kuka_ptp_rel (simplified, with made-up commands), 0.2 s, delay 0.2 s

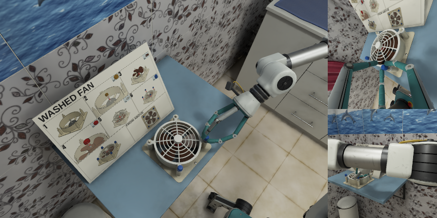R joints 81 86 -96 133 -79 29 -32, 405 -101 90, 34 71 -62, -27 -56 -79, 21, tips 0 -22 200, 13 6 201, -13 6 200. Torso joints 311. Base. Camera 347 270 829, 28 -44 -85, -83 -56 2

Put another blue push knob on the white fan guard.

PTP_REL {A1 -0.60, A2 -0.15, A3 -0.36, A4 -0.27, A5 -0.25, A6 -0.65, A7 -0.49}
GRIP(6.4)
